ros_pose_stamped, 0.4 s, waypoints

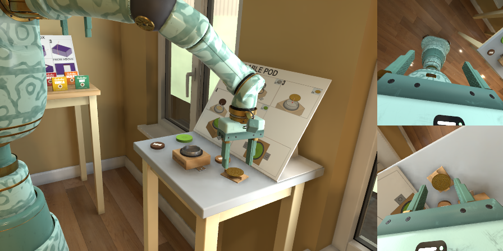R 276 -681 47, 0 0 -100, -77 64 0, 61. L 349 -6 339, 0 0 -100, 0 -100 0, 110. Base. Camera -412 -922 403, 82 47 -34, 51 -86 3
right_pose: {position: {x: 0.2761, y: -0.6814, z: 0.0467}, orientation: {x: 0.424, y: -0.906, z: -0.002, w: 0.001}}
right_gripper: {position: 0.0611}
left_pose: {position: {x: 0.3486, y: -0.0063, z: 0.3389}, orientation: {x: -1.000, y: 0.000, z: 0.000, w: 0.000}}
left_gripper: {position: 0.1100}
base: {forward: 0.0000, left: 0.0000, turn_left: 0.000}

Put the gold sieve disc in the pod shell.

right_pose: {position: {x: 0.2782, y: -0.6777, z: 0.0236}, orientation: {x: 0.424, y: -0.906, z: -0.002, w: 0.001}}
left_pose: {position: {x: 0.3486, y: -0.0061, z: 0.3389}, orientation: {x: -1.000, y: 0.000, z: 0.000, w: 0.000}}
